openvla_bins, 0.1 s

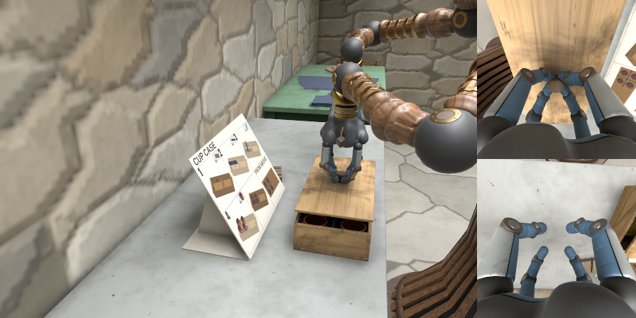R 406 -118 1493, 3 93 37, -87 21 -44, 60, tips 0 -40 179, 39 0 179, 0 40 179, -40 0 179. L 293 50 1143, 2 93 37, -89 19 -41, 16, tips 0 18 178, 17 0 178, 0 -18 178, -17 0 178. Base. Camera 624, -3 -93 -38

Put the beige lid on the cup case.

128 128 128 128 128 128 78 128 128 128 128 128 128 128 128 128 128 128 128 129 130 129 128 128 128 2 128 128 128 128 128 128 128 128 128 128 128 128 128 128 128
